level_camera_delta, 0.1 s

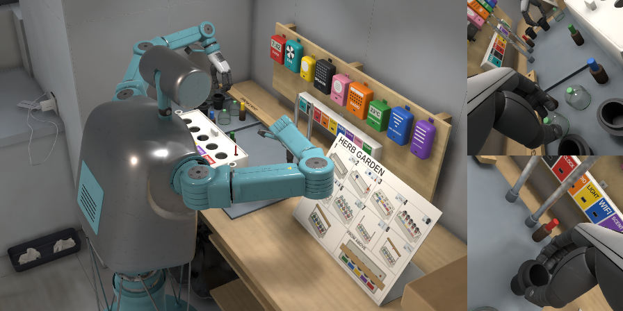R 223 1123 1578, 0 100 0, 70 0 71, 37, tips 15 19 125, 24 70 126, 7 72 126. L -38 1071 2027, 1 100 0, -71 1 70, 21, tips 16 -28 124, 23 -65 126, 7 -65 125. Base. Camera 1193, 1 57 82, 100 -1 0

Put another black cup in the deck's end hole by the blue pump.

R493487500500500500485t501512498i499493498m500493498 L500500500500500500501t500500499i500500500 B500500500
